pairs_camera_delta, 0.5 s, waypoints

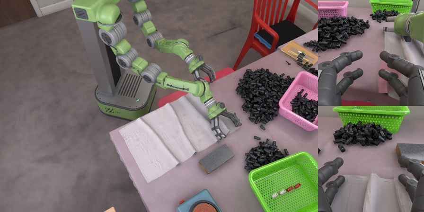R 353 119 1188, 57 82 -12, -79 50 -35, 94, tips 18 -55 147, 18 55 147, -18 59 146, -18 -58 147. L 278 -135 1323, 61 78 -11, -76 55 -35, 29, tips 18 22 146, 18 -22 147, -18 -22 147, -18 22 147. Camera 1087, 0 -55 -84

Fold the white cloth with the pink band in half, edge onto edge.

R: position x=+8 y=+1 z=+4 rotation rx=+0.1 ry=-0.3 rz=+0.1 grip=+17 thumb thumb_x=+0 thumb_y=-8 thumb_z=+0 index index_x=+0 index_y=+9 index_z=+0 middle middle_x=+0 middle_y=+8 middle_z=+0 ring ring_x=+0 ring_y=-12 ring_z=-1 | L: position x=-1 y=+0 z=+0 grip=-1 thumb thumb_x=+0 thumb_y=+1 thumb_z=+0 index index_x=+0 index_y=+0 index_z=+0 middle middle_x=+0 middle_y=+1 middle_z=+0 ring ring_x=+0 ring_y=+0 ring_z=+0
